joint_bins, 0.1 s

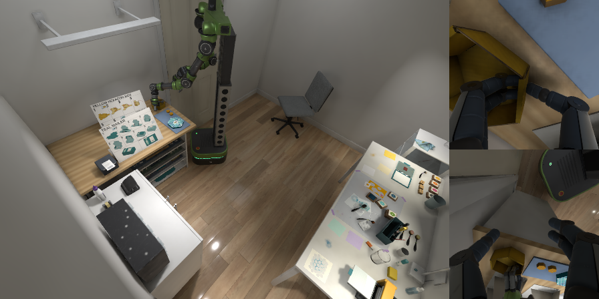R joints -34 -23 114 -39 -64 -107, 368 -104 961, 14 10 -98, -88 46 -8, 80, tips 0 -50 145, 12 48 147, -12 48 146. L joints -17 21 53 -31 -79 -78, 560 110 873, -3 -16 -99, 21 96 -16, 2, tips 0 10 129, 12 -9 130, -12 -9 130. Torso joints 827. Base. Camera 256 1865 2278, -17 -63 -76, -99 14 10

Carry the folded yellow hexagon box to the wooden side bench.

128 128 128 128 128 128 163 128 128 128 128 128 128 128 128 128 128 128 129 128 128 128 0 128 128 128 128 128 128 128 128 128 128 128 128 128
